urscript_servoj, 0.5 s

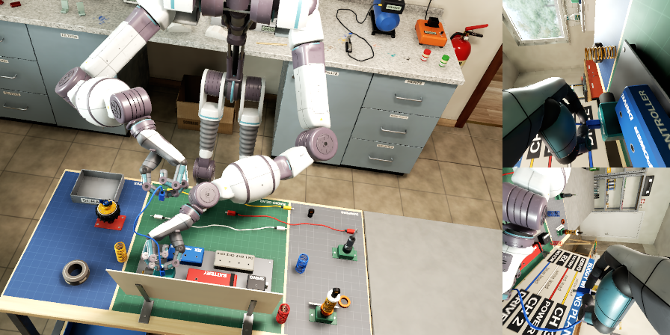R joints 61 37 -37 109 57 -59 -60, 780 -96 357, 82 -1 -57, 0 100 0, 2, tips 23 41 133, 27 71 136, 9 55 85. L joints 56 19 -64 84 -8 -31 -6, 846 -94 92, 87 14 -46, -25 95 -17, 0, tips 20 -45 134, 27 -71 137, 9 -54 81. Torso joints 549. Base. Camera 1475 116 1293, -67 0 -74, -10 99 10
servoj([1.0570, 0.6496, -0.6498, 1.9029, 0.9900, -1.0247, -1.0498]) # right
rq_move(251) # right
set_thumb([0.023, 0.041, 0.133]) # right
set_index([0.027, 0.071, 0.136]) # right
set_middle([0.009, 0.055, 0.085]) # right
servoj([0.9799, 0.3279, -1.1228, 1.4643, -0.1362, -0.5395, -0.1066]) # left
rq_move(255) # left
set_thumb([0.020, -0.045, 0.134]) # left
set_index([0.027, -0.071, 0.137]) # left
set_middle([0.009, -0.054, 0.081]) # left
set_torso([0.549])
set_base([0.000, 0.000, 0.0000])

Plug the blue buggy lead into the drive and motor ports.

servoj([1.0648, 0.6497, -0.6471, 1.9062, 0.9904, -1.0290, -1.0480]) # right
rq_move(255) # right
set_thumb([0.023, 0.044, 0.131]) # right
set_index([0.027, 0.068, 0.134]) # right
set_middle([0.009, 0.055, 0.083]) # right
servoj([0.9862, 0.3305, -1.1256, 1.4776, -0.1300, -0.5580, -0.1128]) # left
set_thumb([0.027, -0.063, 0.123]) # left
set_index([0.031, -0.052, 0.124]) # left
set_middle([0.009, -0.055, 0.080]) # left
set_torso([0.548])
